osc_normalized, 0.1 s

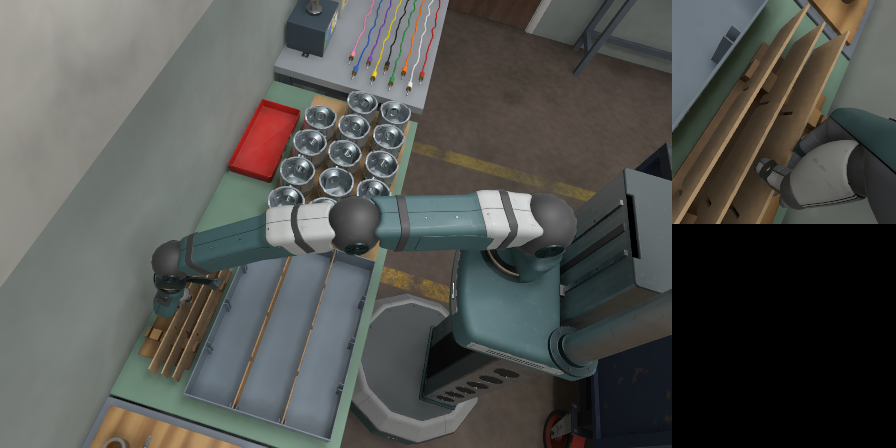R 725 209 65, 7 -52 -85, 29 83 -48, 0, tips 37 54 117, 20 44 118, 5 43 114. Base. Camera 391 491 1069, 3 -51 -86, -96 -27 12

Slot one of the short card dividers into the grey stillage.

[-0.004, 0.004, 0.122, -0.003, -0.001, -0.014, 1.00, 0.000, 0.000, 0.000, 0.000, 0.000, 0.000, 0.000, 0.000, 0.000, 0.000, 0.000, 0.000]
